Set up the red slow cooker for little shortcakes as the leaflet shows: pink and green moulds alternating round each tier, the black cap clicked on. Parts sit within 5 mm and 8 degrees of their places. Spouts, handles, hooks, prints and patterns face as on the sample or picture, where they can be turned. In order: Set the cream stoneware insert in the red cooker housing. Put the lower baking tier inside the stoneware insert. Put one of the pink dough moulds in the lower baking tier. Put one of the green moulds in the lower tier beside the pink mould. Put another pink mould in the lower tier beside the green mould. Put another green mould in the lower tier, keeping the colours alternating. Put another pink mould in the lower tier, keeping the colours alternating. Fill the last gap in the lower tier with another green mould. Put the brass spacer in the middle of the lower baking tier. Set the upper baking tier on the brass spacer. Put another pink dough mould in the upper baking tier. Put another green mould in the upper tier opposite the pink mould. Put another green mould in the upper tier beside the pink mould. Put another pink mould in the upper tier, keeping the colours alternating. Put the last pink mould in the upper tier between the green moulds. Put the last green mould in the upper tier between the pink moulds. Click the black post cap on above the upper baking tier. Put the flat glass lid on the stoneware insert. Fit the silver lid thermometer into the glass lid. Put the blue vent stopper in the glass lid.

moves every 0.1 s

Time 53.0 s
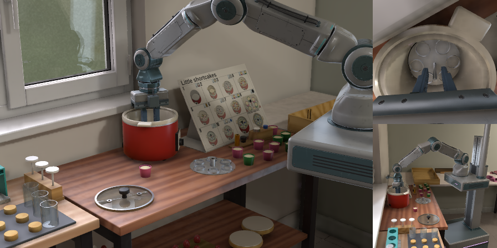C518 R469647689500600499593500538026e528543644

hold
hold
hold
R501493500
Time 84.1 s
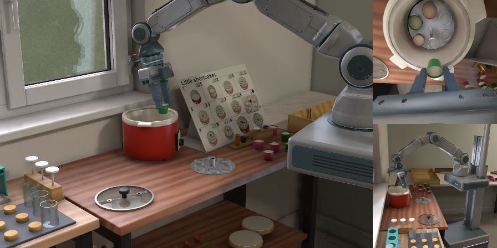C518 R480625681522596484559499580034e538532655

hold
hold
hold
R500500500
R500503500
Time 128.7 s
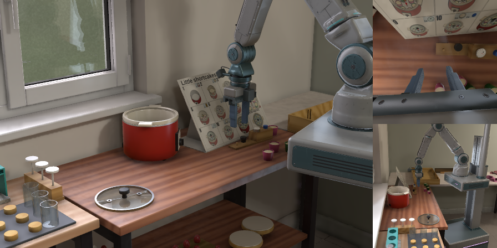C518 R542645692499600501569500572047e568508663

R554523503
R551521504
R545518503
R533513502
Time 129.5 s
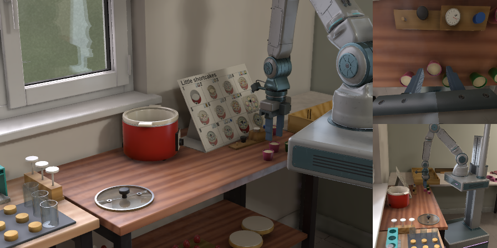C518 R568656693499600501569500572047e578512676

hold
R498500496
R496500489
R491500477
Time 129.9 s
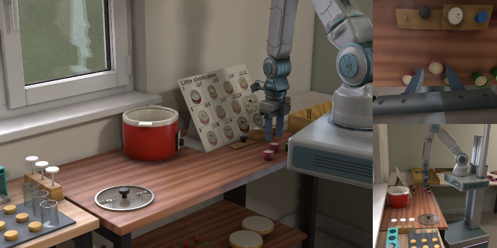C518 R567656691499600501569500572047e577512675

R488500468
R487500464
R488500466
R492499476
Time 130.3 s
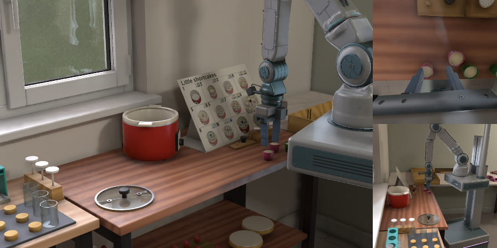C518 R562656678499600501569500572047e570511668

R495499486
R498500495
hold
R500500499
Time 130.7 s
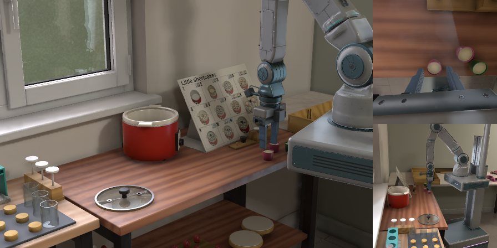C518 R561656674499600501569500572047e568511666

hold
hold
R499508500
R498515500
R498518500
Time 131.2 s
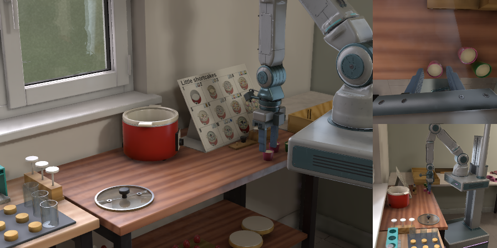C518 R560660674499600501569500572047e566513668

R499515500
R500510499
hold
hold
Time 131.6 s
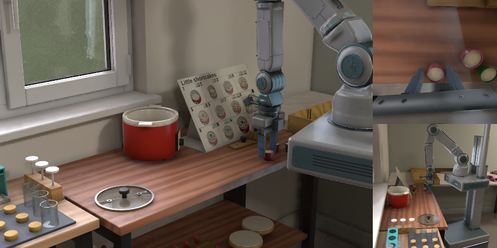C518 R560663674499600501569500572047e563517671

R500499500500500500485
hold
hold
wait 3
R501493500
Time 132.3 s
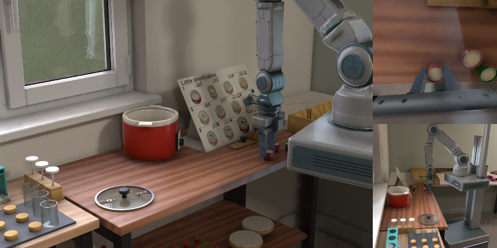C518 R560663674499600501569500572034e564517671

R500487500
R494483501
R486483503
R472481506500499500500
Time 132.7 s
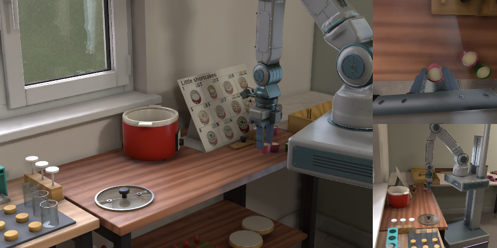C518 R557656675499600501569500572034e566512666

R461478509500498500500
R452475510500498500500
R449474511500498500500
R447473511500498500500
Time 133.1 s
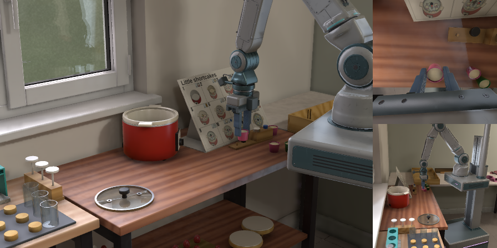C518 R538646680499600501567500574034e563507656

R447473511500498500500
R447473511500497500500
R447473511500497500500
R447473511
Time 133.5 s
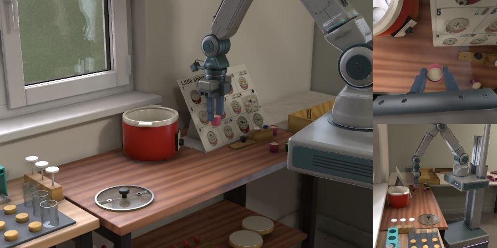C518 R517635684500600500564500577034e560507651

R447474511500498500500
R446476511500498500500
R445479511500497500500
R443486511
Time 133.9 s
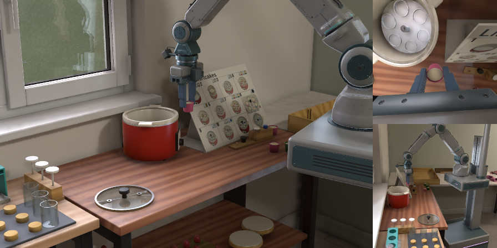C518 R495626689500600500562500578034e553512650

R442492511500498501500
R441498511500498501500
R441500511500498501500
R444502511500498501500
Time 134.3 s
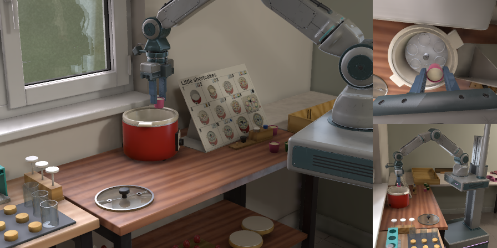C518 R472625694500600500560500580034e542526653

R449502510500498501500
R462502507
R476501505
R489500503
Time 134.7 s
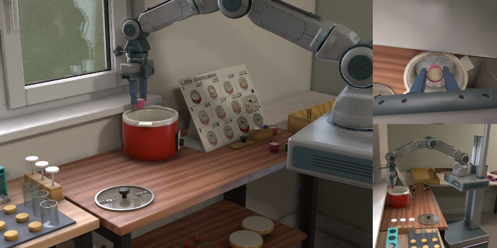C518 R459625697500600500559500581034e533542656

R496499501
R499499501
hold
R500500500
R501503499
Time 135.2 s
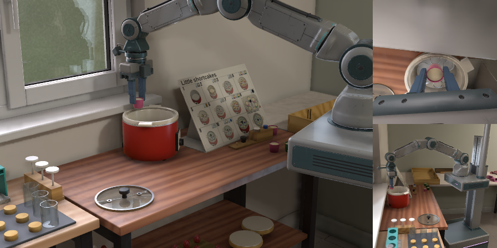C518 R458625697499600500559500581034e533543656

R501508499
R502518500
R502531500
R502536500
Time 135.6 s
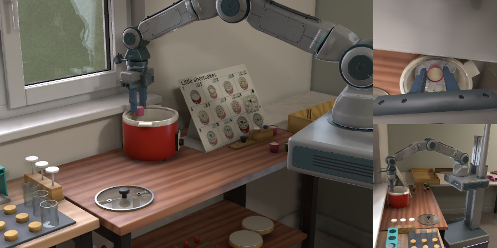C518 R459634697499600500559500581034e532545657

R501533500
R500524500
R500517500
R500510500500500500508
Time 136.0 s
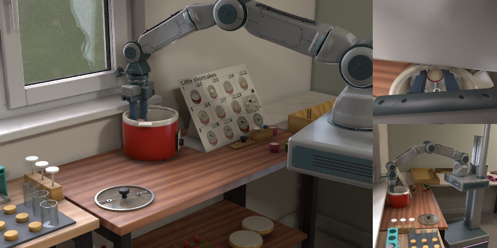C518 R459644697499600500559500581037e530551658

hold
hold
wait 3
R500493500
R501485500
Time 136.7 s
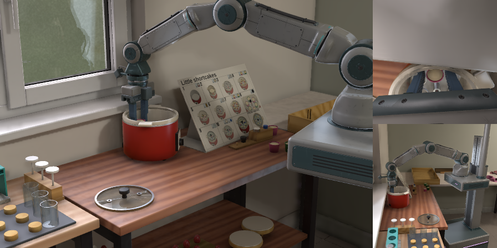C518 R459643697499600500559500581042e530551658

R505474499
R511469497500498500505
R526470493500495500500
R541475489500492500500
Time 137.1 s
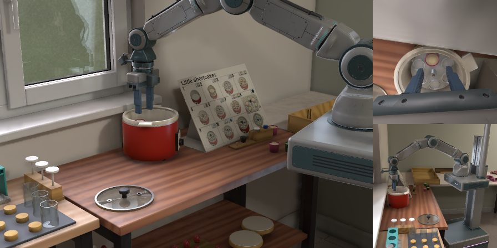C518 R466632695499600500555500583047e535539656

R553483489500491500500
R557490491500490500500
R559498494500489499500
R559502496500489499500
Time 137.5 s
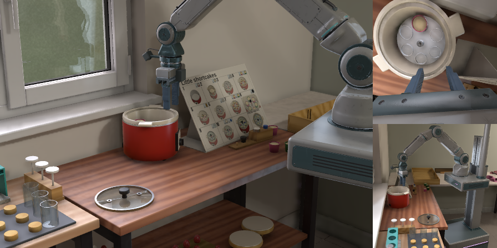C518 R488628691499600501543500590047e548519654

R557506498499489499500
R555508500499490500500
R555510502500490500500
R557511503500489500500
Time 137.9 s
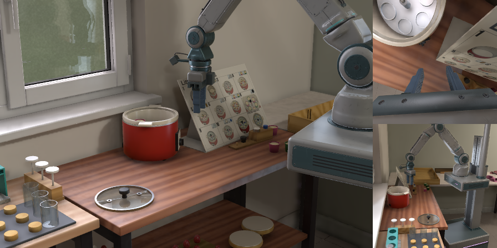C518 R510632691499600500529500596047e559510656

R558512504500489499500
R558514506500489499500
R557515507500489500500
R556516508500489500500
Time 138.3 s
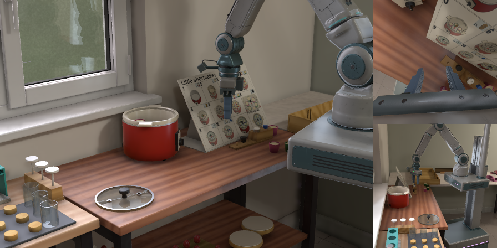C518 R533638692499600500514500599047e569506660

R557516510500489500500
R556517510500489499500
R556517511500489500500
R555517512500489500500
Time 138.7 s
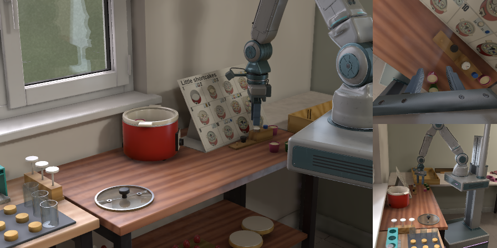C518 R556644696499600500499500600047e579506668

R556517512500490500500
R555517512500489500500
R555517513500489500500
R555517513500489500500
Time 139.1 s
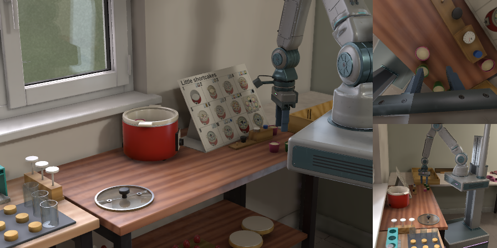C518 R578651701499600500483500599047e591509678

R552515512501490500500
R547513510501491500500
R535509508501493500500
R522505505500496499500
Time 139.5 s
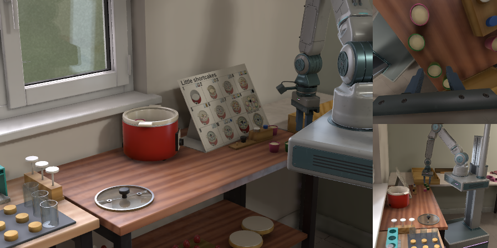C518 R595656704499600501472499596047e604512685

R510502502
hold
R500500500500500500500
hold
hold
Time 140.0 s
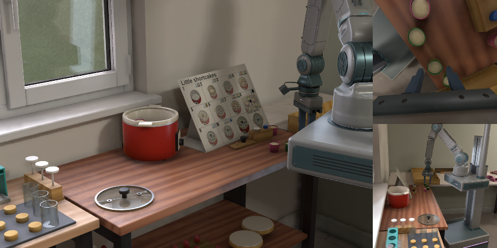C518 R597657704500600500471500596047e605513686

R501507500
R502514500
R502517500
R501515500
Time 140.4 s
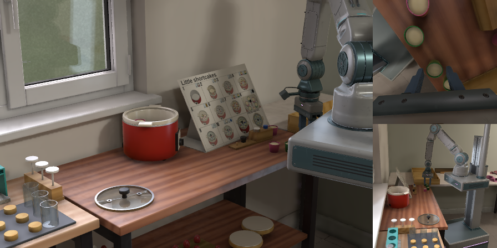C518 R597661704500600500471500596047e604516689

R501509499
R500504500
hold
R500500500500500500485
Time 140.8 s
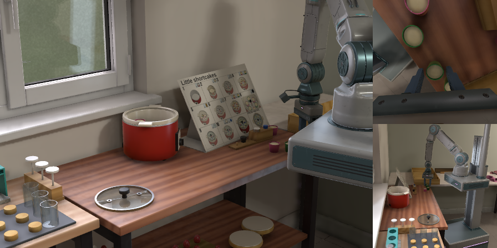C518 R598663704500600500471500596045e602518690

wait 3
R500500500500500500497
hold
hold
R499493500500500500496
R498484500500500500508
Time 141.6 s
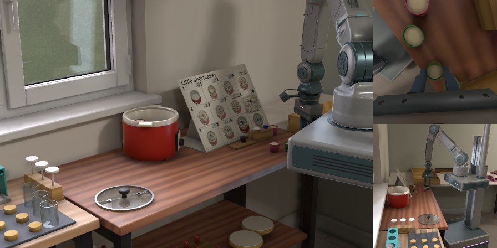C518 R597662704500600500471500596034e603518690

R495472499500501500500
R489465497500503500500
R474463494500506500500
R460466491500509500500
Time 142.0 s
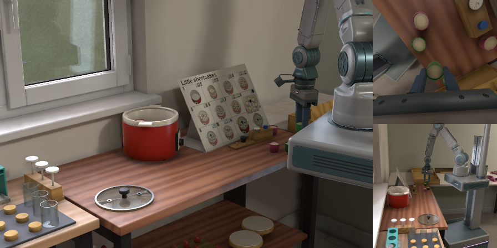C518 R591648703499600501477499597034e604508680

R449472489500512500500
R446478488500513500500
R444482488499513500500
R444483488499513500500
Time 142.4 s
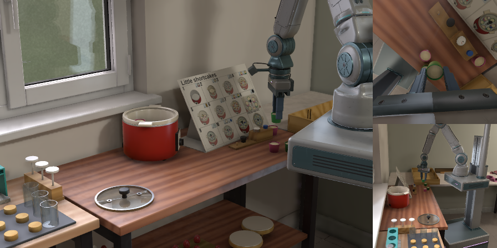C518 R572640699500600501492499600034e593502670

R444484488500513500500
R443486488500513500500
R443487488500513500500
R443488488500512500500
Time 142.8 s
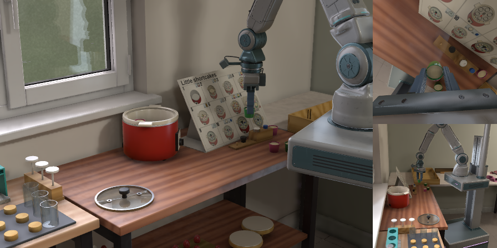C518 R546634694500600500513500599034e581501662

R443487488500512501500
R442488487500513501500
R442489487500513500500
R441490487500513500500
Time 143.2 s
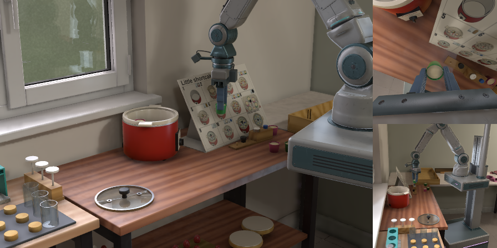C518 R522629690500600501530500595034e570503657

R441490488500512500500
R442492488500512501500
R442493488500513500500
R442495488500513500500
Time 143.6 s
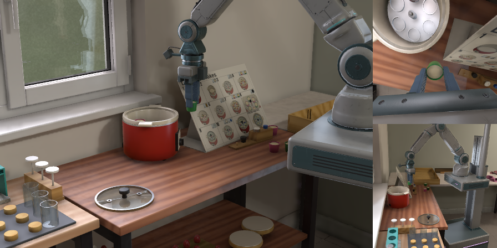C518 R502626686500600500544500590034e559509653

R445497488500512500500
R451499490500511501500
R464500493500508501500
R477501496500505501500
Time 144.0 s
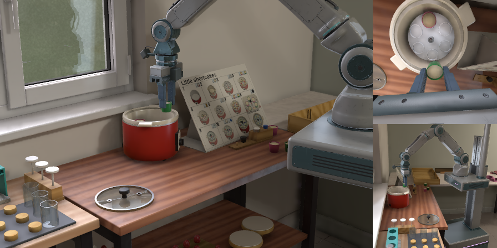C518 R481625682500600500558500582034e548517650

R490501499
R497501500
R500500500
hold
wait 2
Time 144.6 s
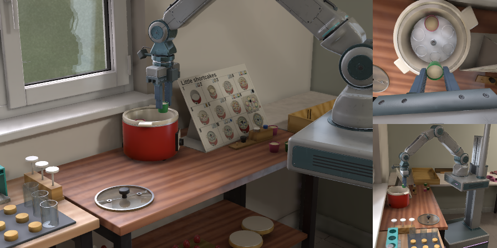C518 R480625682499600500559500581034e546519650

R500506500
R499513500
R499526500
R499533500
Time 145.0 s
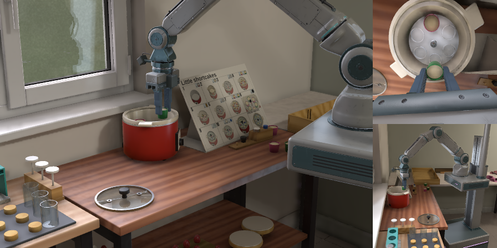C518 R479632682499600500559500581034e544521650

R501535500
R501528500
R500520500
R500513500500500501510
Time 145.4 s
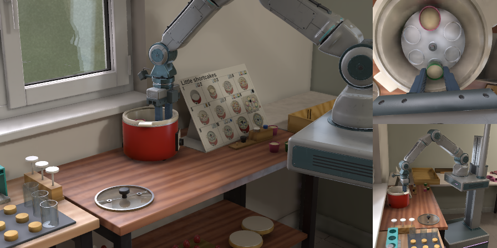C518 R479643682499600500558500581034e540527652

R500506500500500500508
R501502500500500500500
hold
hold
hold
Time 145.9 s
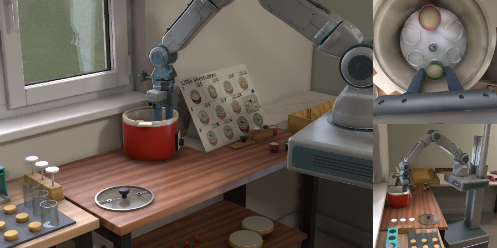C518 R479644682499600500558501581042e540528653

R500493500
R500484501
R499473502500499500500
R501468504500498500505
